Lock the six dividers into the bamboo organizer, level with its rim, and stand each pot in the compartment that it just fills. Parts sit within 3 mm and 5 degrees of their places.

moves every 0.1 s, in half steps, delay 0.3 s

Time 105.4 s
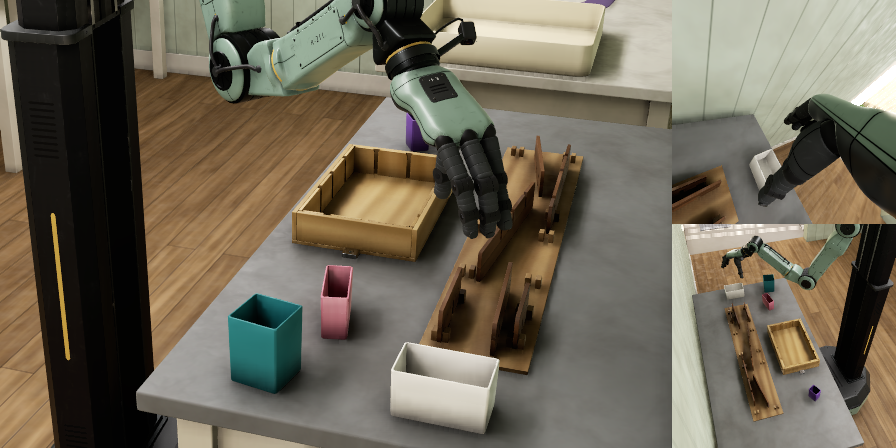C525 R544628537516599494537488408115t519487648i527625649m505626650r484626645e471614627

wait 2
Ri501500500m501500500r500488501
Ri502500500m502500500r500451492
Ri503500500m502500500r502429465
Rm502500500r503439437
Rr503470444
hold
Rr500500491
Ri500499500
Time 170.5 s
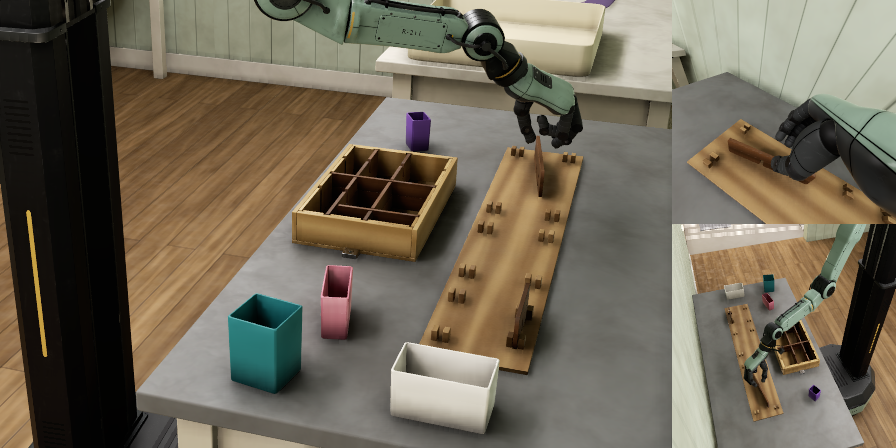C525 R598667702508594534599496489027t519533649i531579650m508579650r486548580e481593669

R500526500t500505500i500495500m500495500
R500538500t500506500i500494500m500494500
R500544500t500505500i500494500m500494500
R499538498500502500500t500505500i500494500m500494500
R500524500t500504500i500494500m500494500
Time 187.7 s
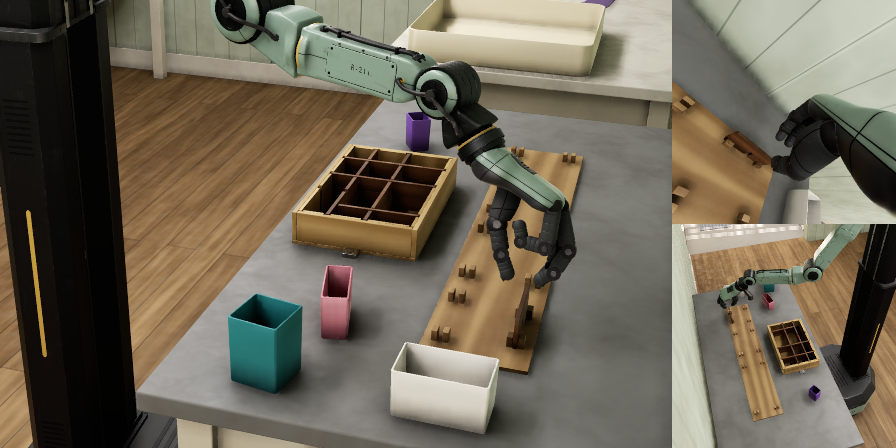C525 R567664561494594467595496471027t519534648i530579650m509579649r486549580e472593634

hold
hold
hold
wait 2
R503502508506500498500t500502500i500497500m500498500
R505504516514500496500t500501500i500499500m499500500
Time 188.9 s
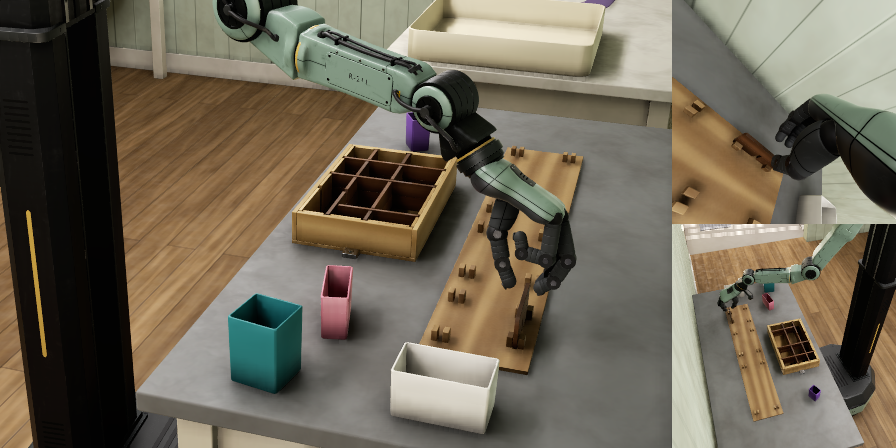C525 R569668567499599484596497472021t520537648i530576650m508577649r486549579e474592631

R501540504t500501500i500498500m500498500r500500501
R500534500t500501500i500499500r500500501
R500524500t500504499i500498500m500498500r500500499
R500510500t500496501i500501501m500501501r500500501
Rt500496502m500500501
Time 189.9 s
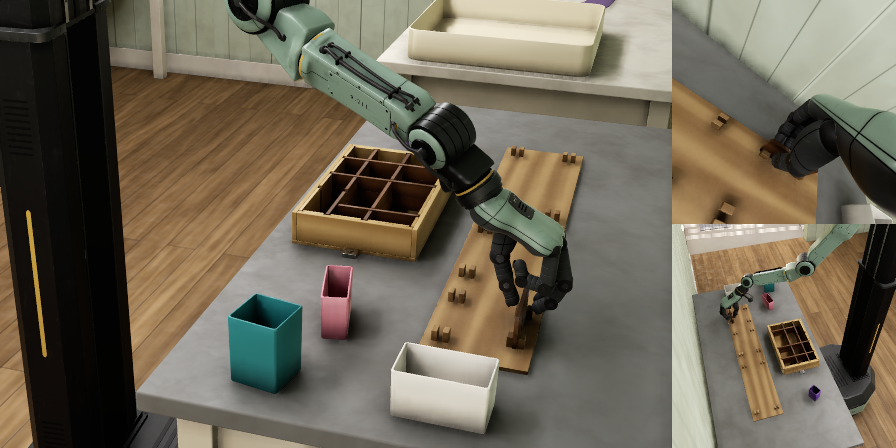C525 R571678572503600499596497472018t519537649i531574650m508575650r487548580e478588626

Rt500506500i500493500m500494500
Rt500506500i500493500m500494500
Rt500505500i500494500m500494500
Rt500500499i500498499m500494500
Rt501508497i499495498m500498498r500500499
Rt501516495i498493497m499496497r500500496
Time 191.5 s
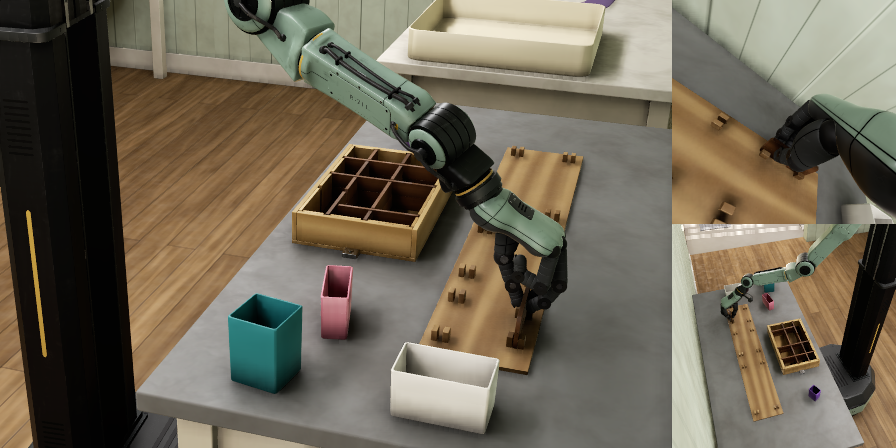C525 R571678572503600499596497472001t519546649i532565651m508566650r487549572e478588626

R500446500
R500452500
R500468500r499501499
R500486500
hold
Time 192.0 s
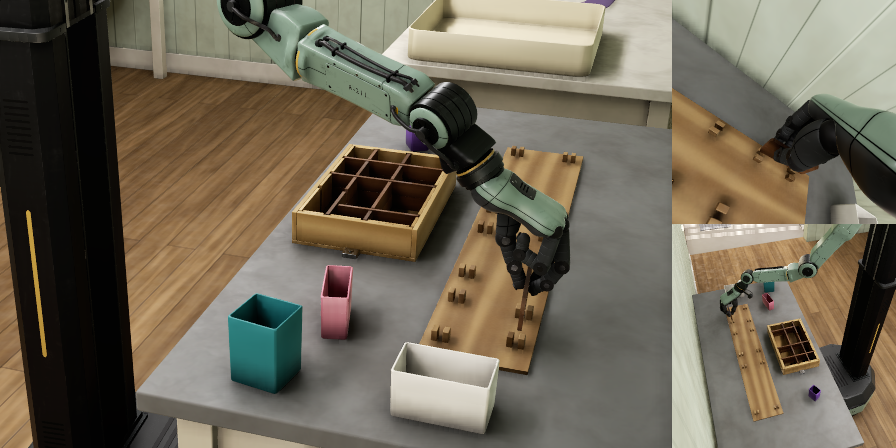C525 R571668572503600498596497472001t519546649i532565651m508566650r487550568e474591629

hold
hold
hold
B494500500
B482500500
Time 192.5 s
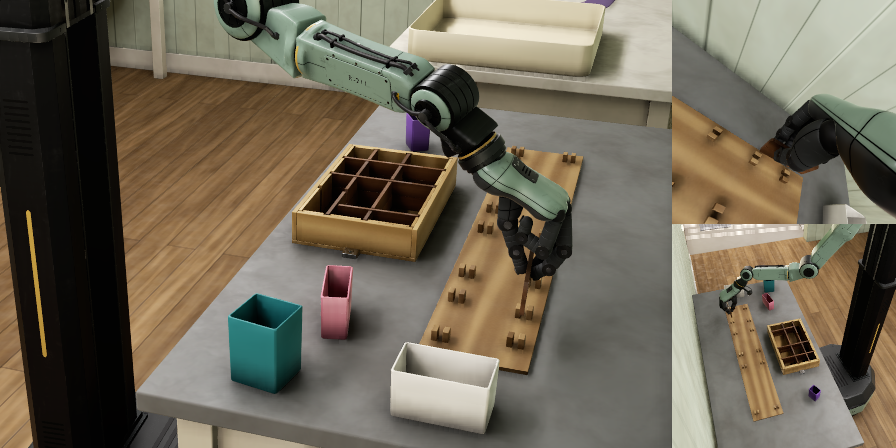C525 R571665572503600499596497472001t519546649i532565651m508566650r486551567e474591629

B470500500
B460500500
R492494503 B453500500
B448500500
B446500500
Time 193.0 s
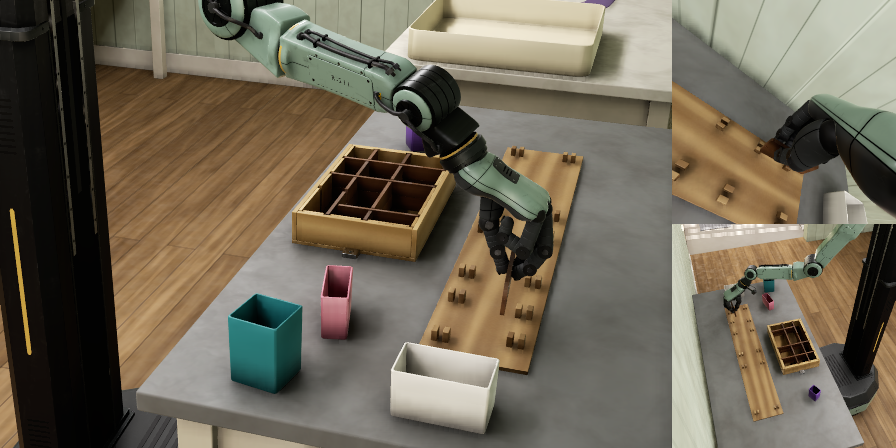C525 R560666574502600499596497472001t519546649i532565651m508566650r486551567e462591632

B447500501
B451500501
B459500500
B468500500
B479500500
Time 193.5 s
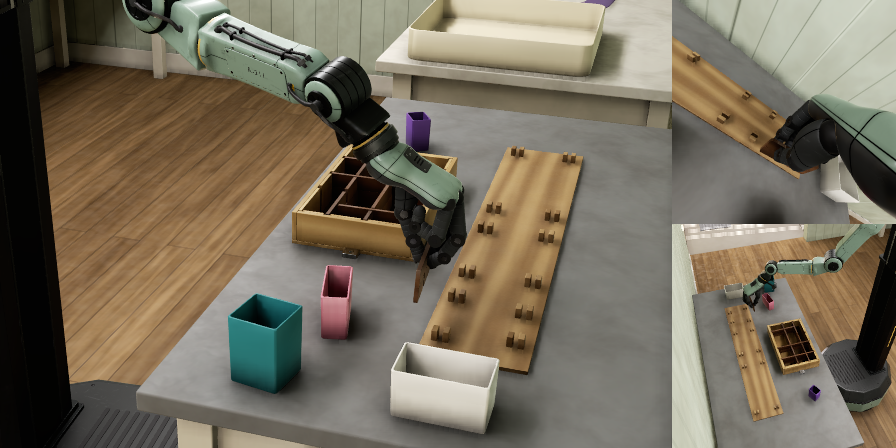C525 R531665580503600499596497472001t519546649i532565651m508566650r486551567e434591638

hold
hold
hold
hold
hold
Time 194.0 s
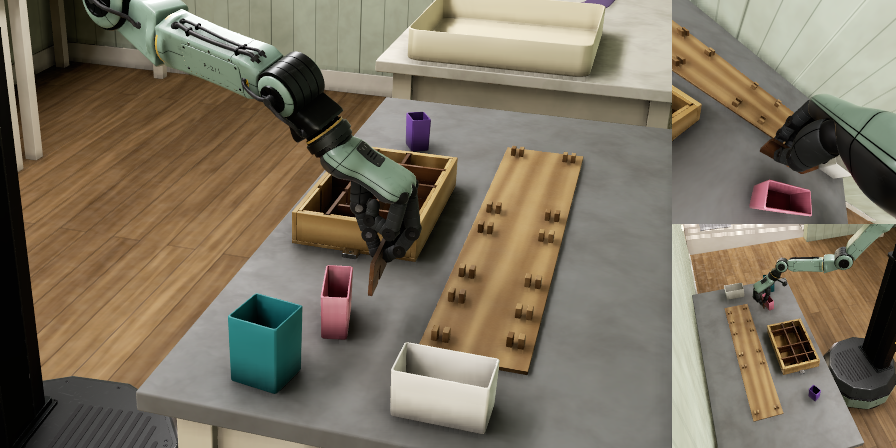C525 R522665582503600499596497472001t519546649i532565651m508566650r486551567e424591639

hold
hold
hold
R502490503500502500500
R502478511500508500500t503518494i497489496
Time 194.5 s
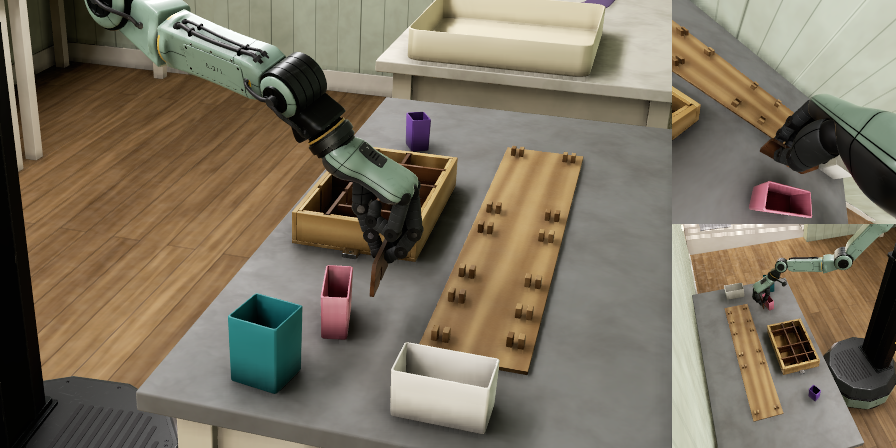C525 R522665582503600499596497472001t519546649i532565651m508566650r486551567e425591639

R504472531500520500500
R507470548500532500500
R508476557500540500500
R508482559500542500500
R506488561500540500500
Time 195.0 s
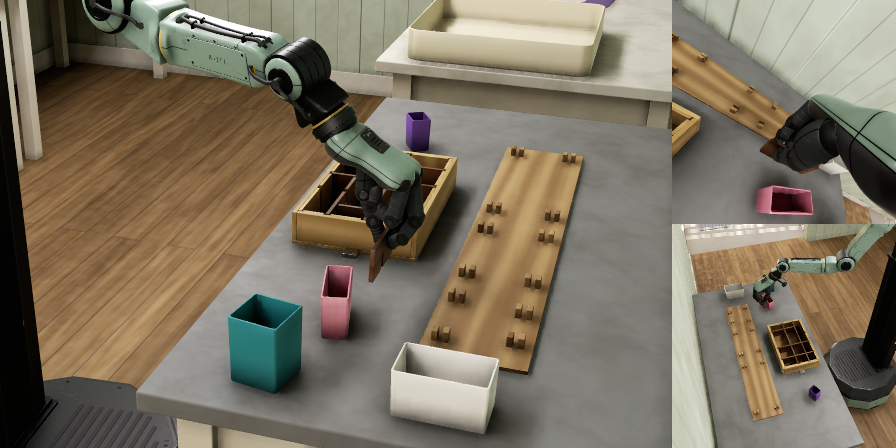C525 R523660588503600499591497458001t519546649i531564651m508566650r486551567e422595646

R504490562500540500500
R499494565500542500500
R499494568500544500500
R497496572500546500500
R494498578500548500500
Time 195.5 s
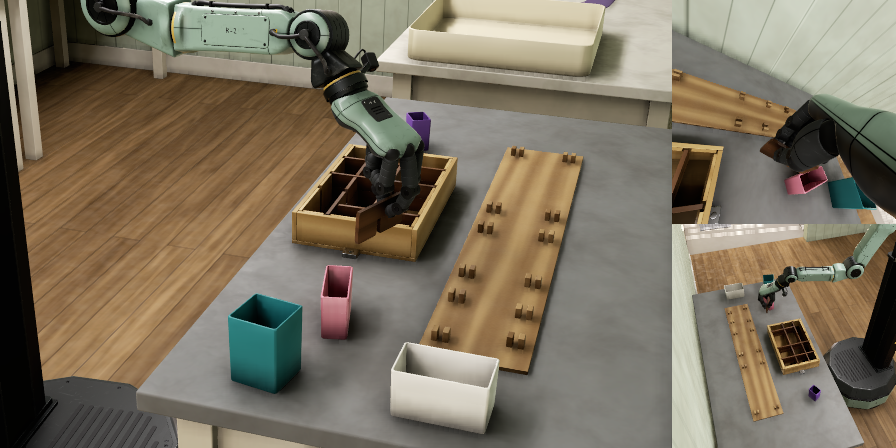C525 R524656605503600498567496426001t519546649i531564651m508566650r486551567e419598658

R491502585501550502500
R489504589501552502500
R485506591499554503500
R480510594499554503500
R481512596501552502500
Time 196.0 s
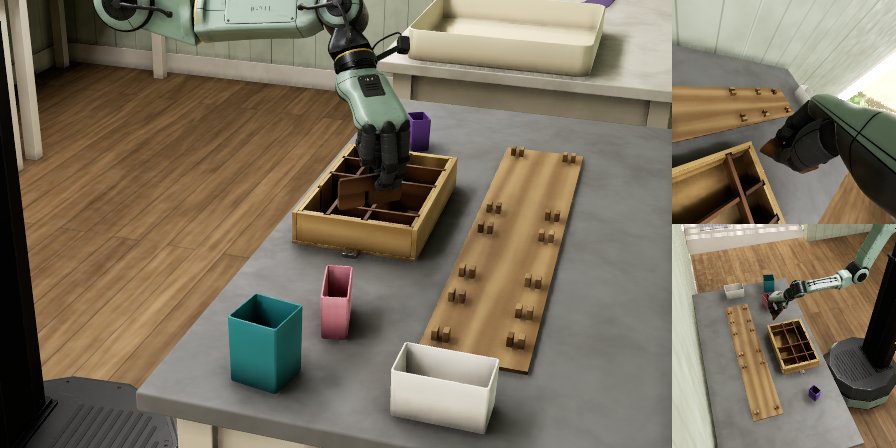C525 R522656627503600496526495403001t519546649i531564651m508566650r486551567e423598667

R480514587502546503500
R482516571502538503500
R486520552502528503500
R490520533504518502500
R495518518503510501500
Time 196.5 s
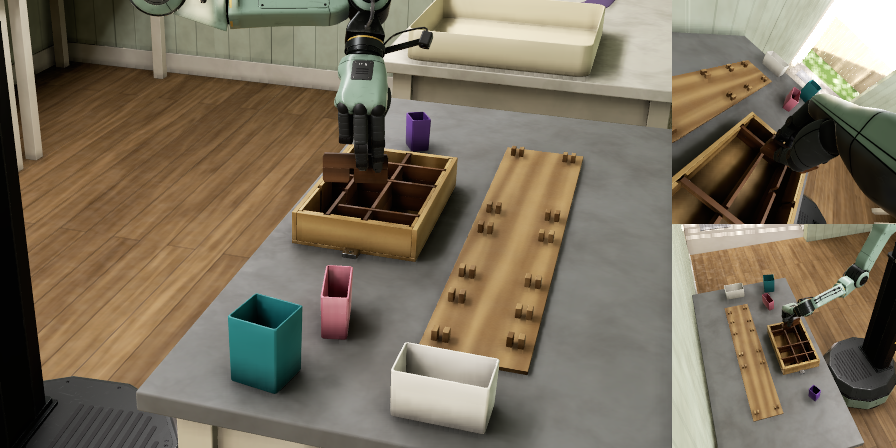C525 R517659650501600494480495402001t519546649i531564651m508566650r486551567e433593676

R498514508
R499508503501500502500
hold
hold
hold
